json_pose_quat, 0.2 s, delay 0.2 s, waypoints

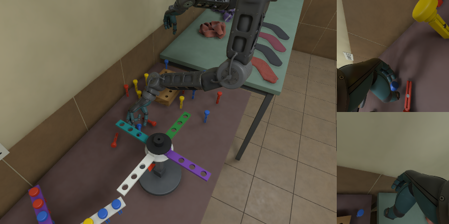R 282 -210 248, 0 0 -100, 57 -82 0, 60, tips 15 9 124, 21 84 125, 4 84 125, -12 85 122. L 401 293 20, -12 48 -87, -97 -24 0, 36, tips 15 -22 124, 24 -72 125, 7 -72 125, -10 -40 66. Base. Camera 240 915 797, 3 -67 -74, -100 -6 2
{"right": {"position": [0.282, -0.210, 0.248], "rotation": [0.002, -0.954, -0.299, 0.000], "gripper": 0.060, "thumb": [0.015, 0.009, 0.124], "index": [0.021, 0.084, 0.125], "middle": [0.004, 0.084, 0.125], "ring": [-0.012, 0.085, 0.122]}, "left": {"position": [0.401, 0.293, 0.020], "rotation": [0.159, -0.762, 0.594, 0.204], "gripper": 0.036, "thumb": [0.015, -0.022, 0.124], "index": [0.024, -0.072, 0.125], "middle": [0.007, -0.072, 0.125], "ring": [-0.010, -0.040, 0.066]}, "base": [0.000, 0.000, 0.000]}

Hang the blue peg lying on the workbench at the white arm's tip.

{"right": {"middle": [0.004, 0.085, 0.124], "ring": [-0.013, 0.085, 0.122]}, "left": {"position": [0.400, 0.293, 0.020], "rotation": [0.162, -0.762, 0.593, 0.205], "gripper": 0.028, "thumb": [0.015, -0.028, 0.124], "index": [0.024, -0.066, 0.125], "middle": [0.007, -0.066, 0.125], "ring": [-0.010, -0.041, 0.066]}}
